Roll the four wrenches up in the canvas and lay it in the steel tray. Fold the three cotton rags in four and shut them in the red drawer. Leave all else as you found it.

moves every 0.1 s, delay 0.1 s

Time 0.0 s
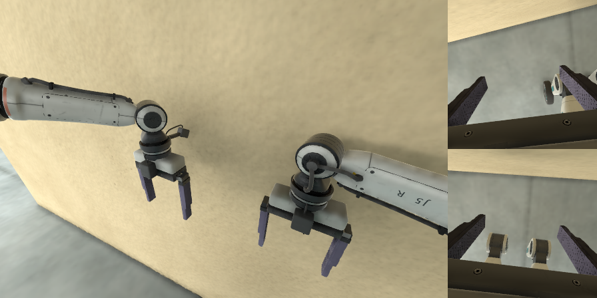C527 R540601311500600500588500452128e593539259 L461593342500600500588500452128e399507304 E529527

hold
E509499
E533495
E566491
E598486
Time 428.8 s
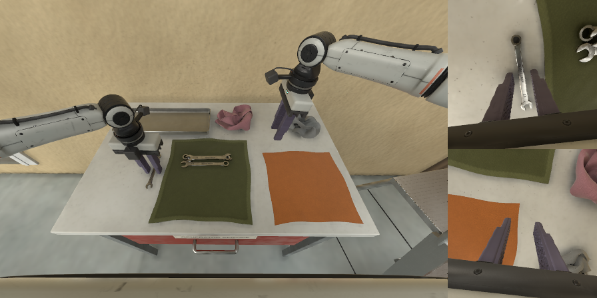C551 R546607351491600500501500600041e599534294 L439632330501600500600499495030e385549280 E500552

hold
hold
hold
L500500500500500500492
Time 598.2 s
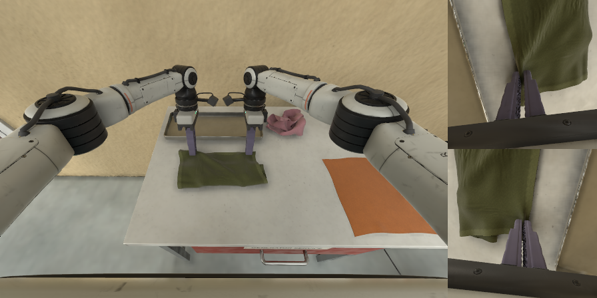C551 R525629347500595470501530595004e558548303 L472629347499595469499469405007e437550304 E500552

hold
hold
R500499500500500500510 L500500500500500500506
R500499501500500500508
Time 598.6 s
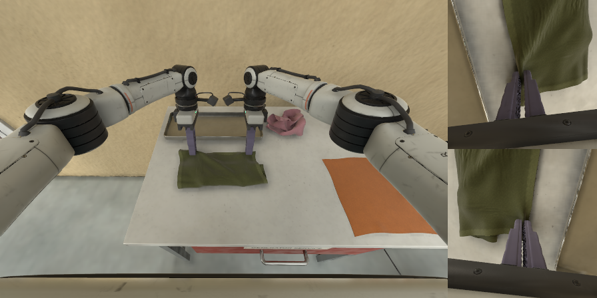C551 R525629347499595469501531595004e558548303 L472629348500595469499469405007e437549304 E500552

hold
hold
hold
hold
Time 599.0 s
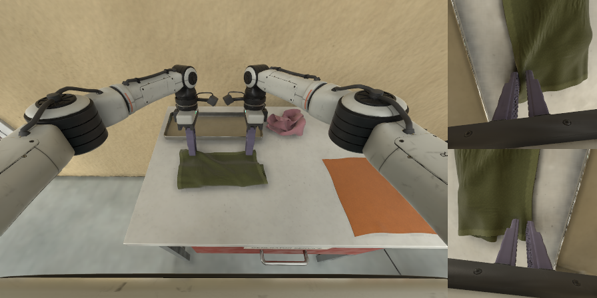C551 R525629348499595469501531595012e558548303 L472629348500595469499469405013e437550304 E500552

hold
hold
hold
hold
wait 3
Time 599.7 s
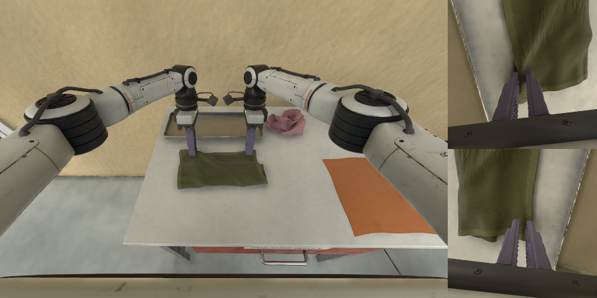C551 R525629348499595469501531595012e558548303 L472629348500595469499469405013e437549304 E500552

hold
hold
hold
hold
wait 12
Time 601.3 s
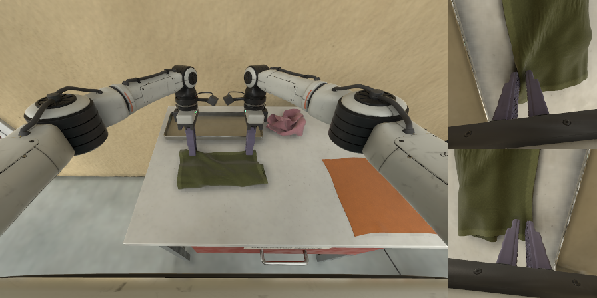C551 R525629348499595469501531595012e558548303 L472629348500595469499469405013e437549304 E500552

hold
hold
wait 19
R500500500500500500514 L500499500500500500514
R500497501 L500496501
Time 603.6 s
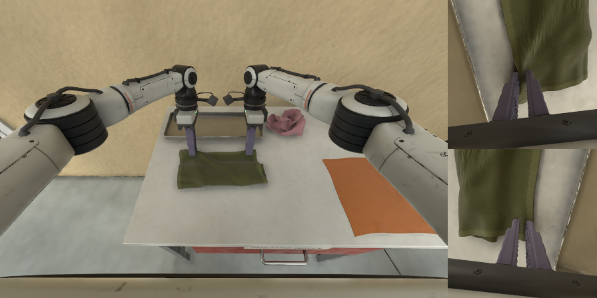C551 R525629348499595469501531595012e558548303 L472629348500595469499469405013e437549304 E500552

R500493501502500500524 L500493502502500500524e493492501
R501487502504500500500e518487503 L499488502503500499500
R502483502504500501522e522484501 L498483501504500499515
R501483499504500502500 L499482499505500498500
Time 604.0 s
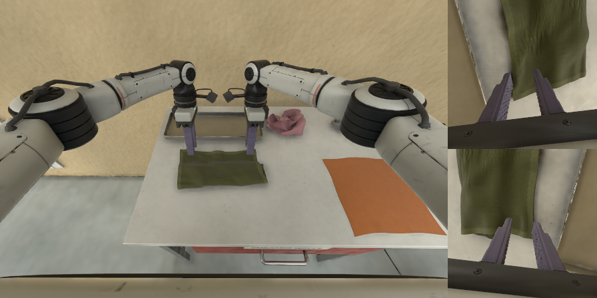C551 R525624348499597474501526597043e564543303 L472624348500596474499474404044e432545304 E500552

R501483495505500503508 L499483495505499497508
R502484492505501504500 L498485491505499496500
R503486490505501504508 L497486489505500496507
R503489489505500503500 L497489488505500496500
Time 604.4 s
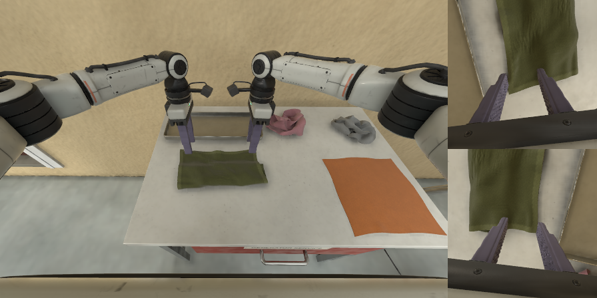C551 R526617345494598482501518598059e579538302 L471617345505598482498482402059e418542302 E500552

R503492488505500503506 L498492487504499497508
R502496488504501503500 L499496487503499497500
R502499487503501503506 L499499487503500497507
R502500487503500503500 L498501486503500498500
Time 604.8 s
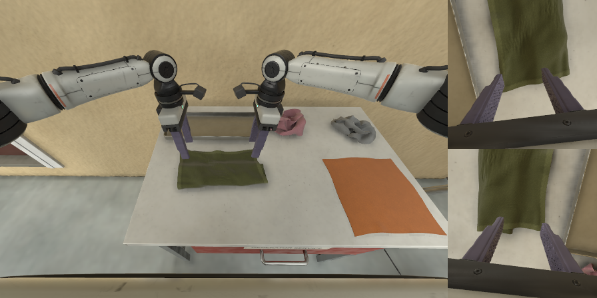C551 R527615340490599489501511599071e589536298 L470615339510599488499488401074e407541298 E500552

R502500486503500502507e517495493 L499501486503500498507
R501501485503500502500 L499501485503500498500e482497490
R501501485503500502506 L498501484503500498508
R502502484503500502500 L498501483503500498500
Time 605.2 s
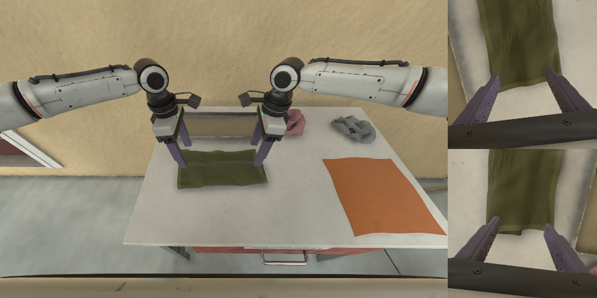C551 R528615333487599494500506600084e597535295 L469615333513599494498494400089e400541294 E500552

R502503483503500502505 L499503482503500497506
R501502484503500503500 L499503483503499497500
R501502485502500502503 L499503484502499498503
R501503487502500501500 L499502487502500499500
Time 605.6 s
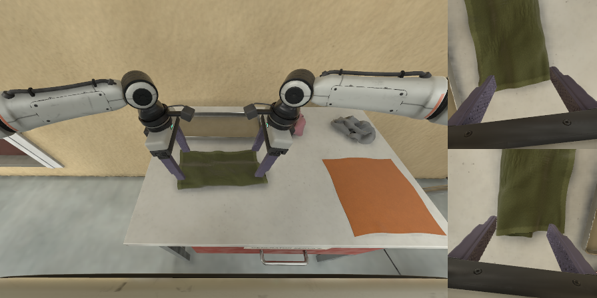C551 R528616326484599499501501600092e604536291 L469616326517599499499499400098e393542289 E500552

R500503491501500501500 L499502490
R500501495 L500501494
L500501498500500499500
hold
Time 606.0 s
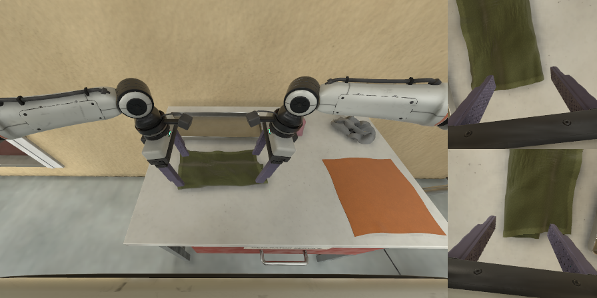C551 R528617324483598500501500600092e605536290 L468617323517598500499500400098e391542287 E500552

L500500500500500500500
R500501500
R500504501 L500503501
R499507501500500500504 L500507501500500500503
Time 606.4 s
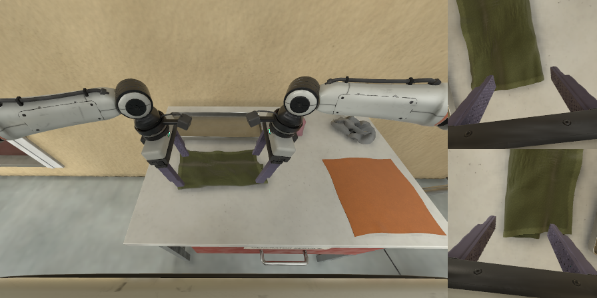C551 R528618324483598500501500600092e605536290 L468617323517598500499500400098e391543287 E500552

R499511501 L501511500
R499514502500500500506 L501514500500500500504
R499515502 L501516501
R500516501 L501516501
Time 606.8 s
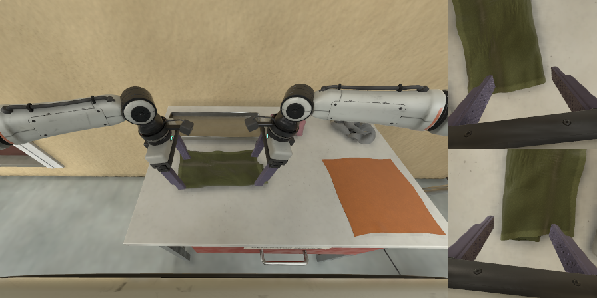C551 R528622325483598500501500600098e604538290 L469622323517598500499500400102e392545287 E500552

R500516500 L500516500
R500515500 L500515500
R500512500 L500512500
R500508500 L500508500
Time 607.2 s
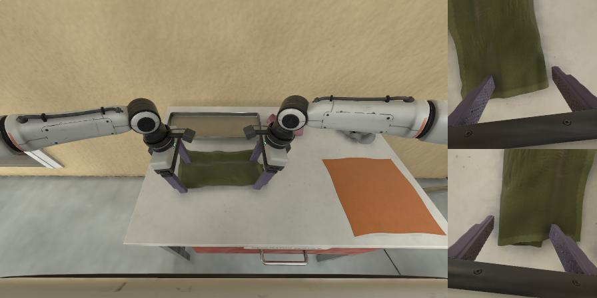C551 R528629324483598500501500600098e603542291 L469629323517598500499500400102e393548287 E500552

R500504500
L500501500
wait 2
R500500500500500500491 L500500501500500500491
R500500501500500500483 L500500501500500500482
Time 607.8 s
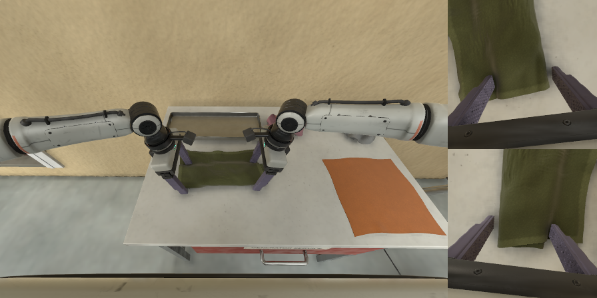C551 R528631325483598500500500600098e603543291 L469631323517598500499500400102e393549287 E500552

L501500501
R500500501500500500474 L500500502500500500473
Le501496502
R500500500500500500490 L500500501500500500490
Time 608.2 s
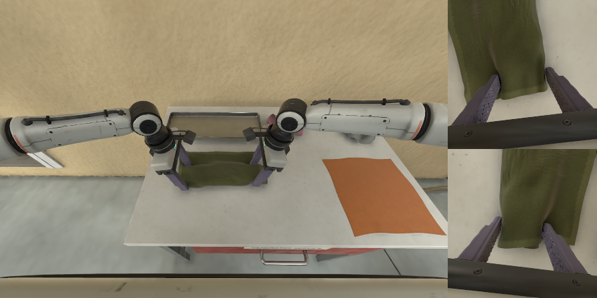C551 R528630325483598500500500600072e603543291 L469630324517598500499500400075e393548288 E500552

R500500501 L500499501500500500490
R500500501500500500492 L500499501500500500490
L500500502500500500490
R500500500500500500490 L500500502500500500490
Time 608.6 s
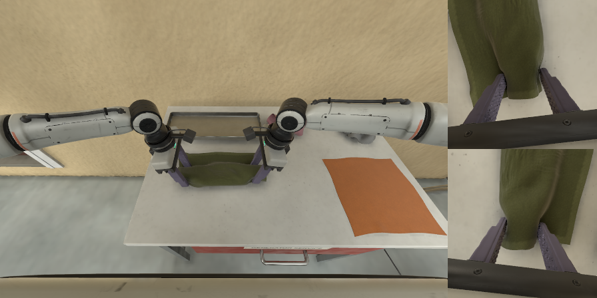C551 R528630325483598500500500600054e603543291 L469630324518598500499500400055e393548288 E500552

R500500501500500500490 L500500501500500500492
R500500501500500500492 L500500501500500500490
L500500501500500500490
R500500501500501500491 L500500501500500500490
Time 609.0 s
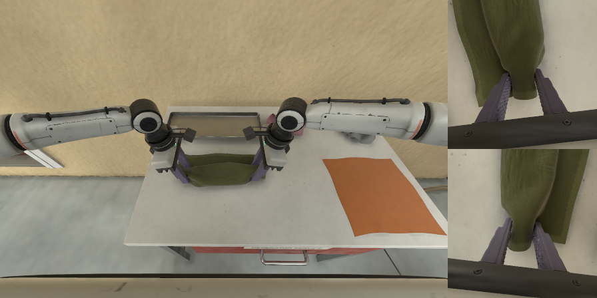C551 R528630325483598500500500600037e603543291 L469630325518598500499500400038e394548288 E500552

L500500502500500500490
R500499501500500500490 L499500502500500500490
R500499501500500500490
R500500501500500500490e499496501 L499500502500500501490
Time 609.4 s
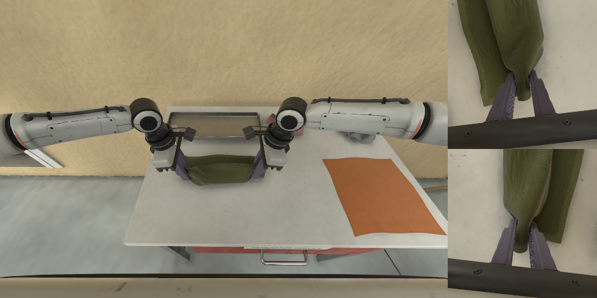C551 R528630326482598500501500600020e603543291 L469630325518598500499500400023e394548288 E500552

R500500501500500500490 L499500502500500501490
L499501502500500500494
hold
hold
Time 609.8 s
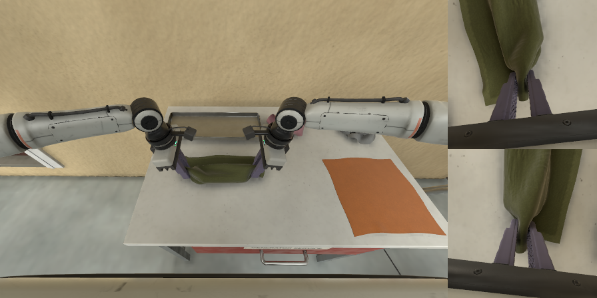C551 R527630326482598500501500600016e602542291 L469630326518598500499500400016e394548289 E500552

R501500500500500500505
R501500501500500500490 L500501500500500501492
L500501500500500501492
L499501500500500500493
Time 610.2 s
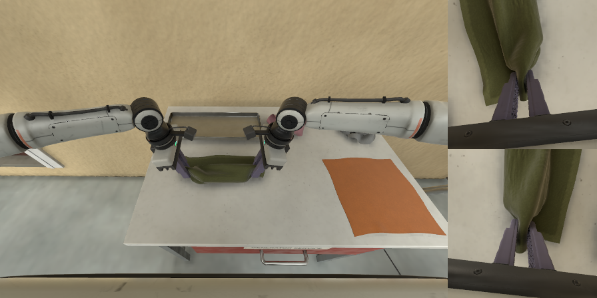C551 R528630326482598500501500600016e603542291 L469630326517598500499500400014e394548289 E500552

L499501500500500500493
R500500500500500499493 L500501500500500500493
R500500499500500499493
R501500500500500500493
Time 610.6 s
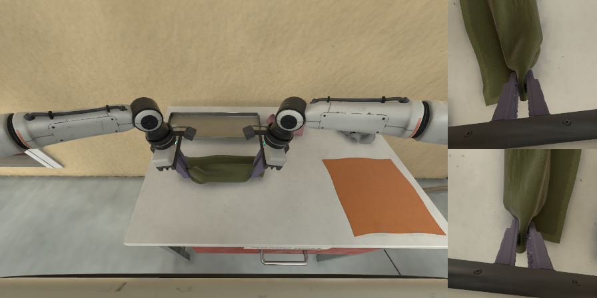C551 R527630326483598500501500600015e602542291 L469630326518598500499500400013e394548289 E500552

R501500500
hold
hold
hold
R500497500 L499497500
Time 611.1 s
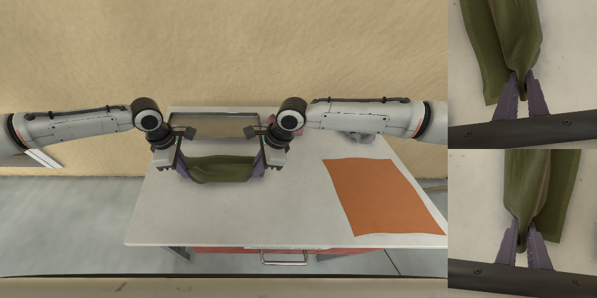C551 R527630326482598500501500600015e603542291 L469630326518598500499500400013e394548289 E500552

R500492500 L499493500
R501488501 L500488501
R501485501 L500485502
R500483502 L500483502
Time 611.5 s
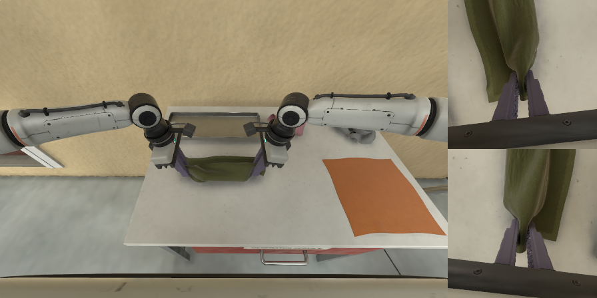C551 R528626326482598500501500600015e603540291 L469626326518598500499500400013e394546289 E500552

R500482502 L499482503501500500500
R499481504501500500500 L499482505502500500500
R499482506502500500500 L499482507
R498483509502500500500 L498482509502500500500
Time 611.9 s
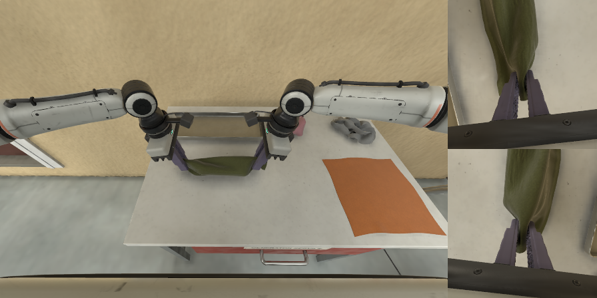C551 R527618328482598502501498600015e604537291 L469618328518598502499502400013e393543289 E500552

R498483511502500500500 L498483511502500500500
R498485511502500499500 L497485512502500500500
R498487512503500500500 L498487513503500500500
R497488514503500500500 L497489514
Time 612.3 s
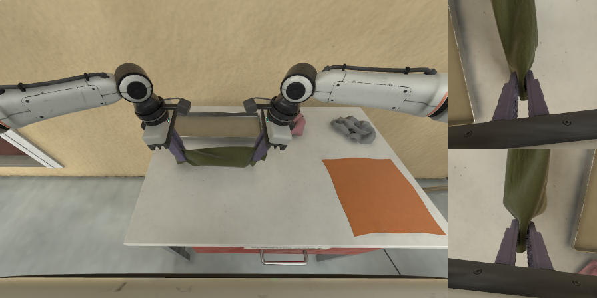C551 R526612333482598505502495600015e602534292 L468612334518598505499505400013e393540289 E500552

R497490514502500500500e494492504 L497490514502500501500e501499501
R498491515502500500500 L497491515503499501500e503492503
R498492517503500500500 L497492517503499500500
R497493517 L497492517502500500500
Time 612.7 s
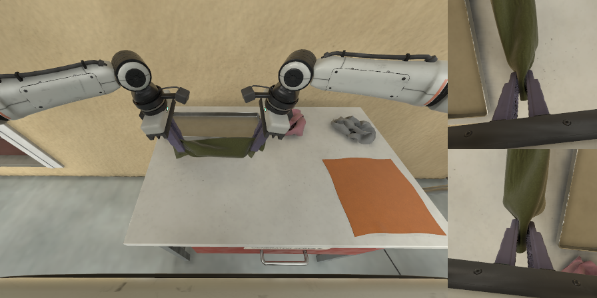C551 R525607340482598508502492600014e599532294 L467607340517598508500508400013e394538290 E500552

R497494516502500500500 L497494516502500500500
R498496513502500500500 L497496513
R499498510 L498498510502500500500
R500499506 L499499506
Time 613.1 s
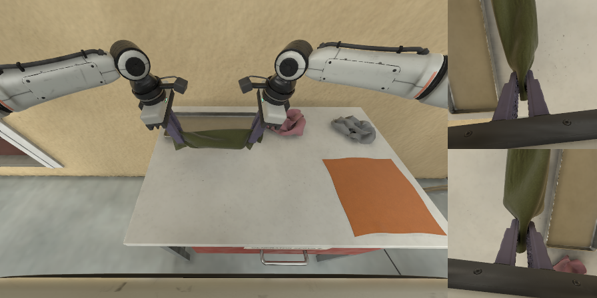C551 R524606345482598510501490600014e597532295 L466606346517598509500509400013e396537291 E500552

hold
R500499500501500500500
hold
hold
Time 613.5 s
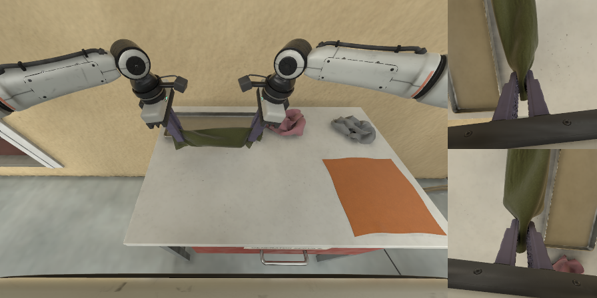C551 R524606346482598510502490599014e596532295 L466606347517598510500510401013e396537292 E500552

hold
hold
hold
hold
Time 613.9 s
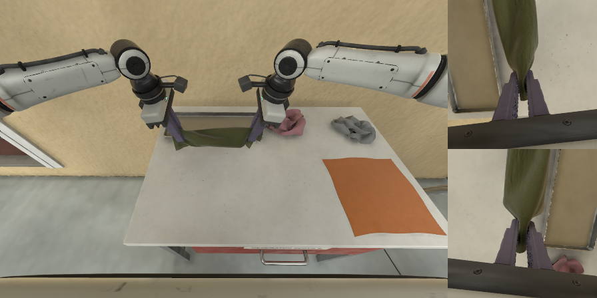C551 R524606346482598510502490599014e596532295 L466606347517598510500510401013e396537292 E500552

hold
hold
hold
hold
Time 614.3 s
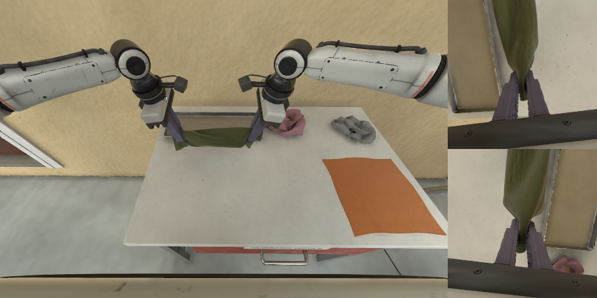C551 R524606346482598510502490599014e596532295 L466606347517598510500510401013e396537292 E500552

hold
hold
hold
hold
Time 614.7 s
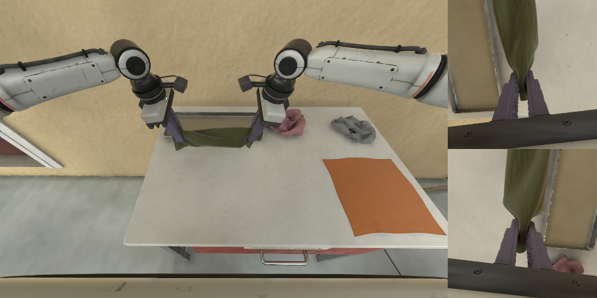C551 R524606346482598510502490599014e596532295 L466606347517598510500510401013e396537292 E500552

hold
hold
hold
hold
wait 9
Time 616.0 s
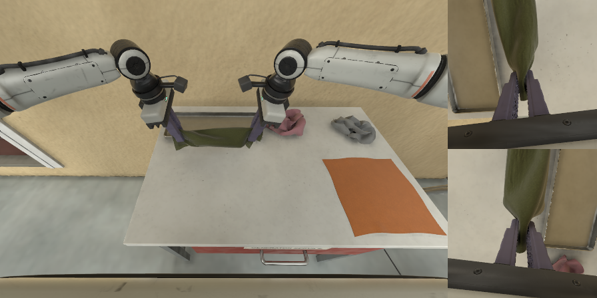C551 R524606346482598510502490599014e596532295 L466606347517598510500510401013e396537292 E500552

hold
hold
hold
hold
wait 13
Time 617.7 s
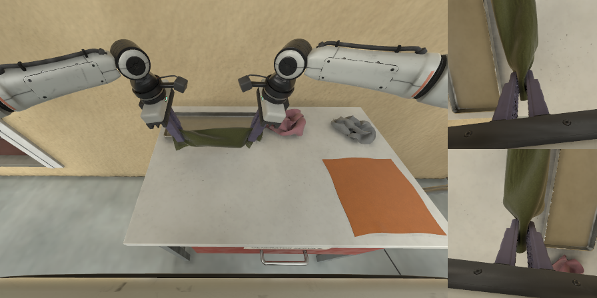C551 R524606346482598510502490599014e596532295 L466606347517598510500510401013e396537292 E500552

hold
hold
hold
hold
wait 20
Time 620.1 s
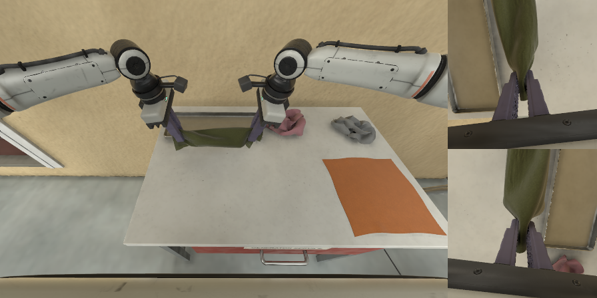C551 R524606346482598510502490599014e596532295 L466606347517598510500510401013e396537292 E500552

hold
hold
hold
hold
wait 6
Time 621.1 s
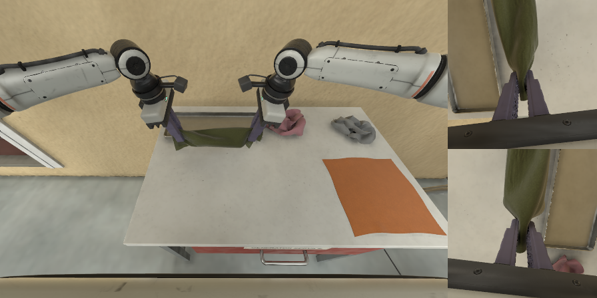C551 R524606346482598510502490599014e596532295 L466606347517598510500510401013e396537292 E500552

hold
hold
R499502502 L499502501
R499505504501500500500 L498505503501500500500
R498508506502500500500 L497508506
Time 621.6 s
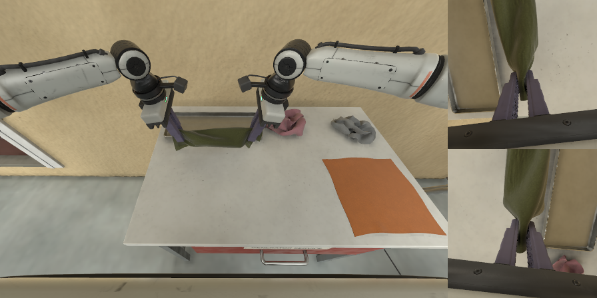C551 R524607347482598511502490599014e596533296 L465607347517598510500510401013e396538292 E500552

R497510507 L496509508502500500500
R498510509502500500500 L497510510503500500500
R498510511 L497510512
R499509512502501500500 L498509512502500500500
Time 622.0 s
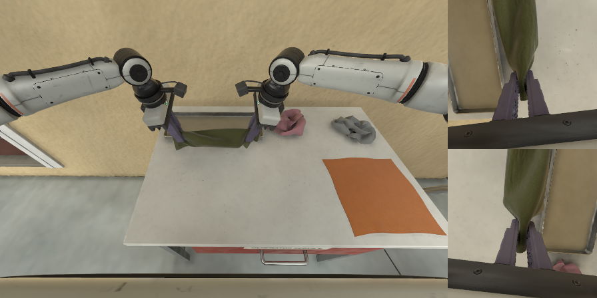C551 R522611351482598512502488599014e593535297 L464612351517598512500513401013e397540292 E500552

R500507513503501499500 L499507513
R500506514503500500500 L499506514503499500500
R500506515503500500500 L499506515
R501505515 L500505515502500500500
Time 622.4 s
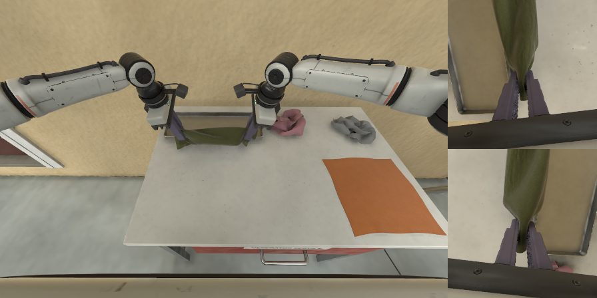C551 R522614356482597515502485599014e591537298 L464614357517597515501515401013e399542293 E500552

R501504516502500500500e491499504 L500504515502500500500
R500502516503500500500e491499504 L500502516503500500500
R500501517 L500501517503500500500
R501501516502500500500 L500500517
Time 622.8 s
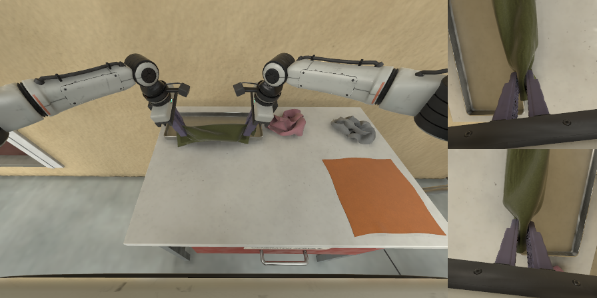C551 R522617364483597518502482598014e586539300 L464617364518597518500518402013e404543296 E500552

R501501516502501500500 L500501516502500500500
R500501516503501500500 L500501516503499500500
R500501515503500500500 L499502515503499500500
R501504514503500500500 L499504514503500500500
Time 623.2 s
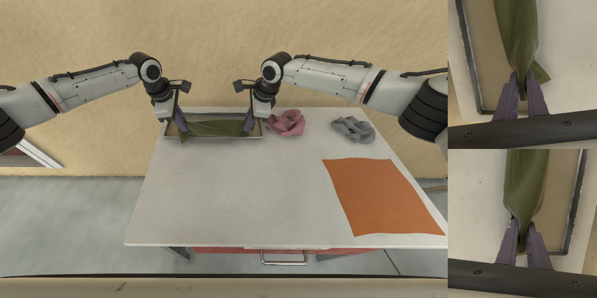C551 R522618371483596520503480598014e582540301 L464618371518596520501520402013e408544297 E500552

R501508513503500500500 L500507513503500500500
R501511512503500500500 L500510512503500501500
R500511512503500500500 L500511511503500501500
R500509511504501500500 L499510511503499500500
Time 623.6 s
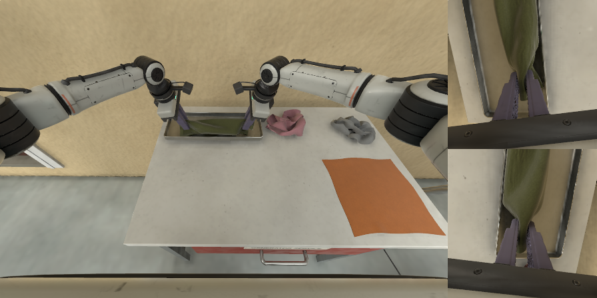C551 R522622376482596523503477597014e578543301 L464622377517596523501524403013e412547299 E500552

R500508510504501499500 L499509510503499500500
R501507508 L500506509503500500500
R501505506502500500500 L500504506503500500500
R500502504 L499502503
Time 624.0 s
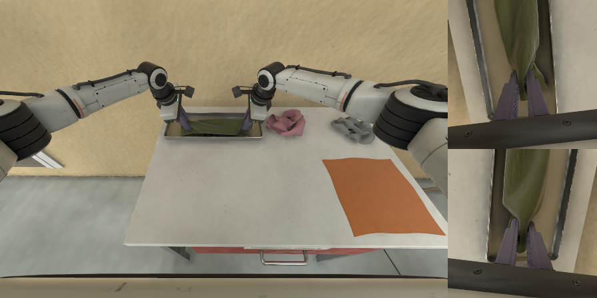C551 R523625380483595527503473596014e576546302 L464625380518595527501527404013e414549299 E500552

hold
L499501500
hold
hold
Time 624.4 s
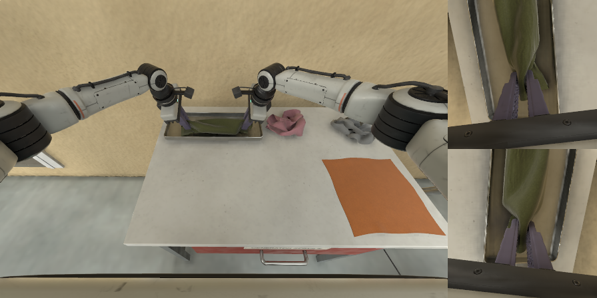C551 R522626380483595527503473596014e576546302 L464625381518595527501527404013e413549299 E500552

hold
R501500501 L500501501
R501501502 L500502502
R500503503 L500503503
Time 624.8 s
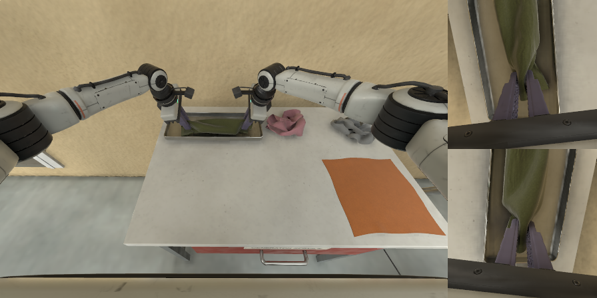C551 R523626380483595527503473596014e576546302 L464626381518595527501527404013e414549299 E500552

R500504504 L500504504
R500504504 L499504504
R500504504 L499504504
R500503503 L499503504
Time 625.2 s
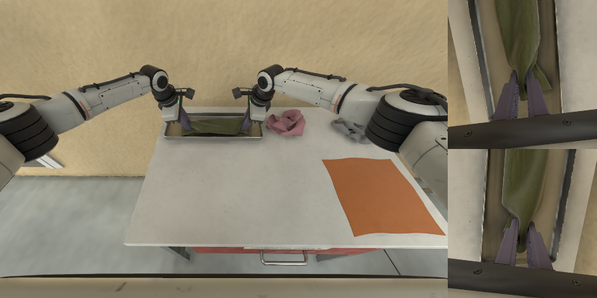C551 R523628382483595527503473596014e573547302 L464627382518595527502527404013e416550300 E500552

R500503503 L500503503
hold
hold
hold
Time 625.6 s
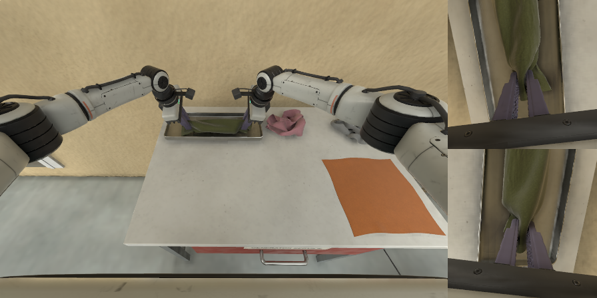C551 R522628383483595527503473596014e572548302 L464628383518595527502527404013e417551300 E500552

R501500501501500500507 L499501501500500500508
hold
R501500501500500500520 L500501500500500501521
R500499500
